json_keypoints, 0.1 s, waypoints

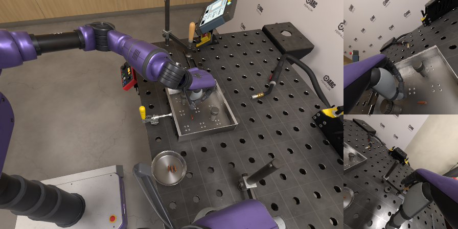R 739 -314 289, 0 0 -100, 100 0 0, 168, tips 26 -19 216, 37 182 218, 7 183 219, -22 184 213, -49 181 180. L 911 254 39, 10 8 -99, -92 -38 -12, 0, tips 28 -68 195, 32 -93 198, 12 -78 113, -18 -73 100, -38 -72 91. Camera 606 -301 826, 14 53 -83, 97 -23 2
{"right": {"points": [738.9, -313.4, 409.3, 644.7, -313.5, 289.4, 832.7, -313.8, 289.2], "thumb": [26.2, -18.5, 216.2], "index": [36.9, 182.4, 218.3], "middle": [7.0, 183.1, 219.3], "ring": [-21.9, 183.8, 212.8], "little": [-49.1, 180.7, 180.0]}, "left": {"points": [898.4, 244.9, 157.8, 901.5, 250.6, 37.6, 919.8, 258.2, 40.1], "thumb": [28.5, -68.1, 195.4], "index": [32.0, -93.2, 198.3], "middle": [11.6, -77.7, 112.6], "ring": [-17.7, -73.4, 100.4], "little": [-38.2, -72.2, 91.0]}}

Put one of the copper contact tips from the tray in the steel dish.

{"right": {"points": [738.6, -313.5, 409.2, 644.6, -313.5, 289.2, 832.6, -313.8, 289.3], "thumb": [26.1, -18.5, 216.2]}, "left": {"points": [897.3, 242.9, 214.8, 900.0, 248.6, 94.6, 918.7, 256.3, 97.1], "thumb": [29.4, -72.0, 193.6], "index": [32.7, -89.3, 196.3], "middle": [11.6, -77.6, 112.2], "ring": [-18.0, -73.9, 99.9], "little": [-37.6, -72.1, 90.8]}}
